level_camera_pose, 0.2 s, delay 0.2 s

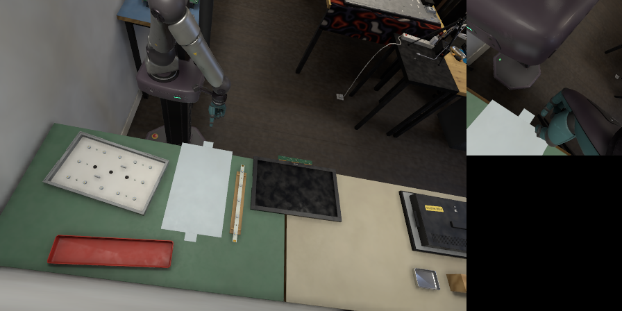R 52 938 660, -6 82 -57, 9 57 81, 10, tips 15 29 124, 15 64 125, 6 44 75, -10 40 66, -21 39 60. Base. Camera 1922, 15 87 46, 99 -16 0
R513734415494582443509557581010t500500500i500500500m500500500r500500500l500500500 B500500500

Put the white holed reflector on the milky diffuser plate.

R511737412487584447529554579010i500501500m499500500
